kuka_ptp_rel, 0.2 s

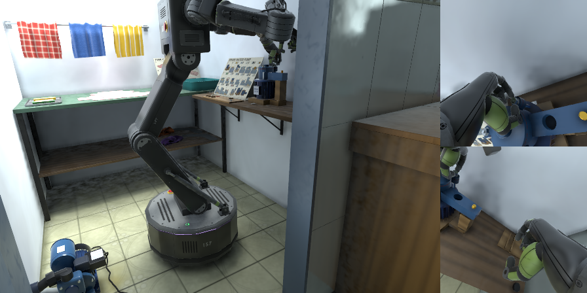R joints 63 50 -53 123 52 -90 52, 473 -184 1036, 0 0 -100, 99 13 0, 23, tips 17 21 106, 17 73 107, 6 44 74, -10 40 66, -21 39 60. L joints 90 22 -99 88 53 -82 94, 580 86 969, -1 0 -100, -93 -38 1, 7, tips 18 -31 106, 18 -62 106, 6 -44 67, -9 -41 60, -21 -41 54. Torso joints 457. Base. Camera -329 -1296 1027, 35 88 -32, 93 -38 -3

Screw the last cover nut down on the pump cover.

R: PTP_REL {A1 0.02, A2 -0.03, A3 -0.01, A4 0.04, A5 -0.01, A6 -0.05, A7 0.04}
R: GRIP(23.6)
L: PTP_REL {A1 -2.07, A2 -7.96, A3 2.67, A4 -10.69, A5 2.40, A6 -13.99, A7 16.98}
L: GRIP(7.7)
L: SET_index({index_x -0.9, index_y -1.4, index_z 1.3})
L: SET_middle({middle_x 0.0, middle_y 0.0, middle_z 3.3})
L: SET_ring({ring_x 0.1, ring_y 0.0, ring_z 2.0})
L: SET_little({little_x -0.2, little_y 1.0, little_z 1.9})
